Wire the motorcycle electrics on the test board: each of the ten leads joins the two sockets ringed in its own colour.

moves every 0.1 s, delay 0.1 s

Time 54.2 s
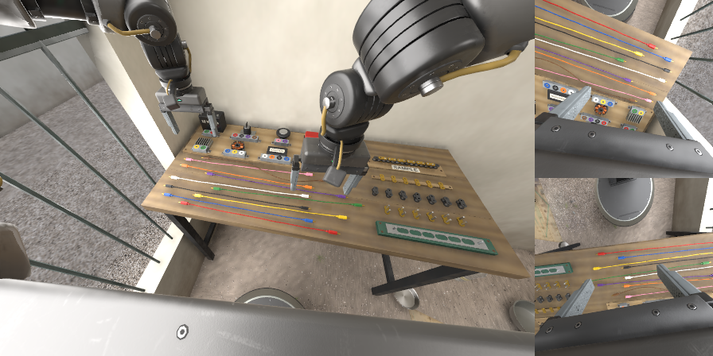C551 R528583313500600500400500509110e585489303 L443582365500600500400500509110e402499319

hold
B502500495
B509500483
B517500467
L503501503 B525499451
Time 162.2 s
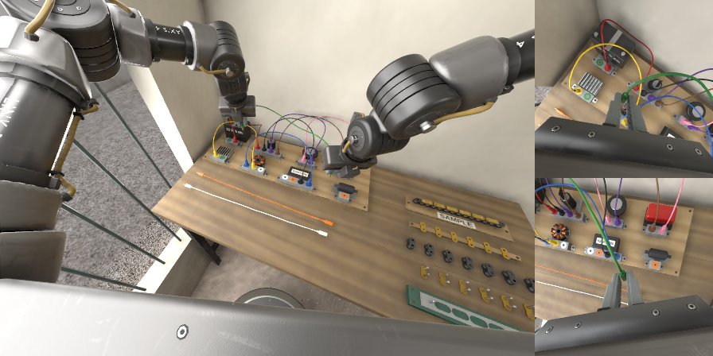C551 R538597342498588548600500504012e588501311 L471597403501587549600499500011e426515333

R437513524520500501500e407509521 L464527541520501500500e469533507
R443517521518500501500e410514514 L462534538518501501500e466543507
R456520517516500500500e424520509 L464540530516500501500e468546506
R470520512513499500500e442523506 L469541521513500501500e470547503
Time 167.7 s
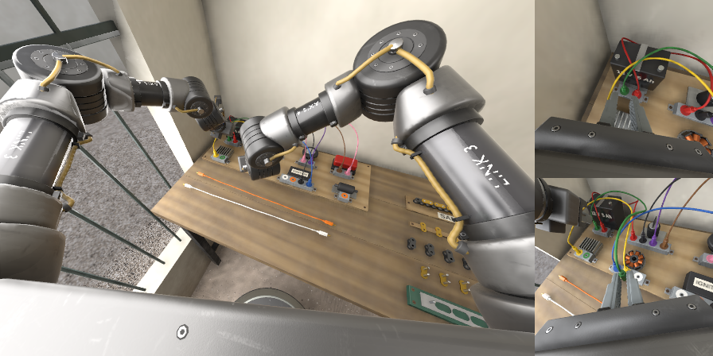C551 R479614371480567571596500528012e544530324 L452613411499580559590527466021e410529334

R465504519501492500500e489518501 L487470480486519520500e507473495
R468503518500493500500e491521501 L484469476486519520500e504473493
R472505517500494500500e492520500 L482468474486519520500
R475505516500495501500e489516499 L481467471486520520500
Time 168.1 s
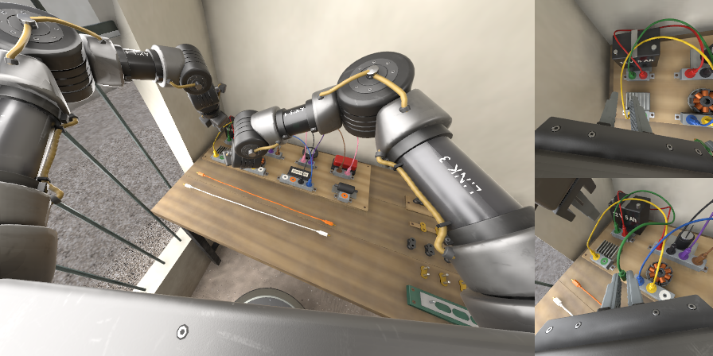C551 R467615378474567569593500536012e539538325 L447602403491588547571539441021e412518332

R479505514501495501500e490517500 L480468470486520520500
R481506514500496500500e491519499 L479470468486519521500e511465486
R481507514500496500500e489520498 L478472467486519521500e512466486
R481507515500496500500e488521497 L478474465487519520500e509469486
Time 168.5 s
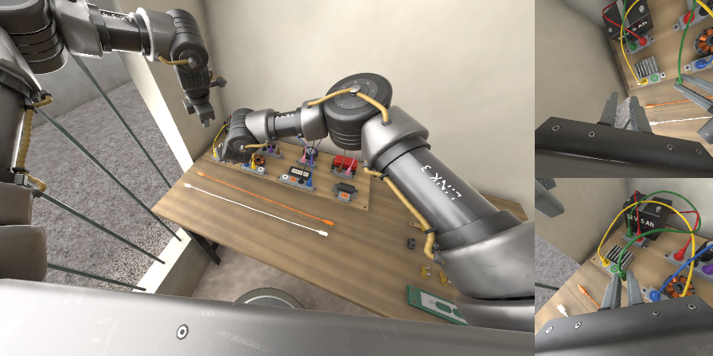C551 R459618384469567567591500541012e535545324 L438590391476591534540541418021e415504326

R484509514e488521497 L478480465487518519500
R486509514500498501500e488517497 L479485467488516517500
R490508512501498501500e488513496 L482490471490514515500
R493508509501498500500e492512497 L486495476492511511500e506488490
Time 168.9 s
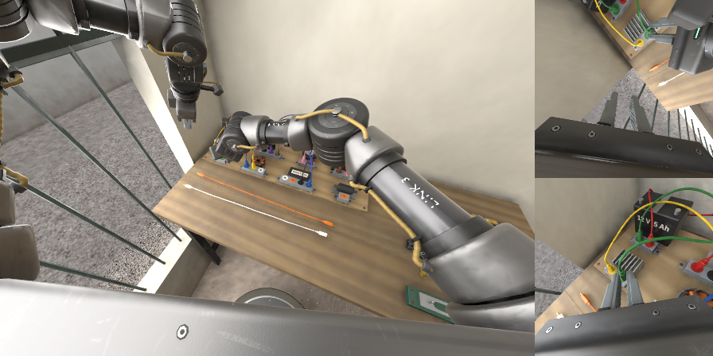C551 R452622390467567566589500545012e530552322 L430583378462588527509533406021e416497321

R496504507e494511497 L491496483494507508500
R498502505e497509498 L494497489496504505500
R499504501 L497502493498502503500
R499502501
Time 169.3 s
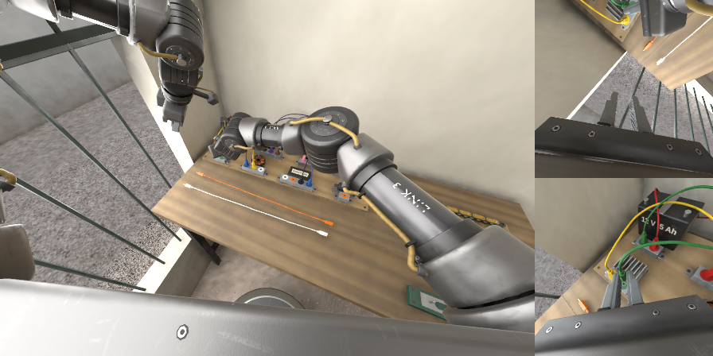C551 R450624392466567566589500546012e528556322 L426581371455586525496526404021e417493319

L499500499500501501500
R500500500
hold
hold
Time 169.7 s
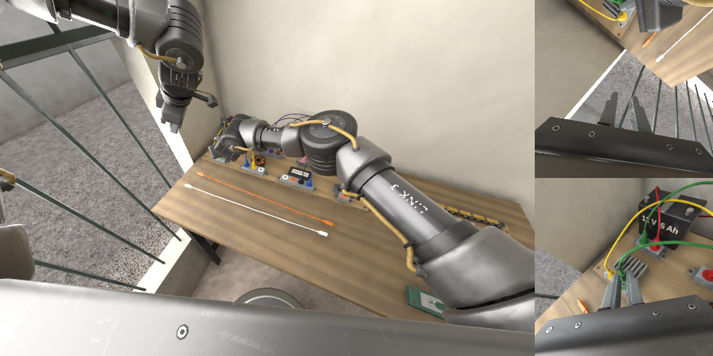C551 R450624392466567566589500546012e528556321 L426581371454585525495526404021e417493319

L501500500
hold
hold
R497503497
R495507495
